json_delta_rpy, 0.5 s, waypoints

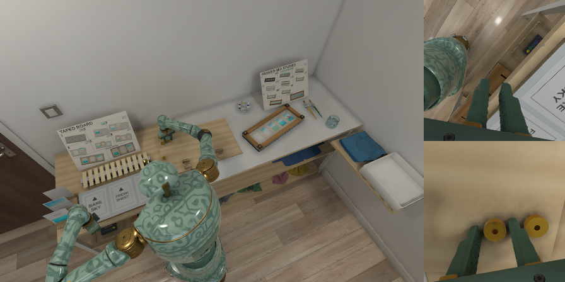R 580 -332 21, 0 0 -100, 21 98 0, 35. L 343 328 146, 0 0 -100, 100 2 0, 14. Base. Camera -324 152 1382, 40 -41 -82, -73 -69 -1

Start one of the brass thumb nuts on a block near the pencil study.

{"right": {"position": {"x": -0.4, "y": -0.2, "z": -3.6}, "rotation": {"roll": -0.1, "pitch": -0.1, "yaw": 0.0}, "grip": 0.00}, "left": {"position": {"x": -0.1, "y": 0.0, "z": 0.0}}, "base": {"forward": 0.0, "left": 0.1, "turn_left": 0.0}}
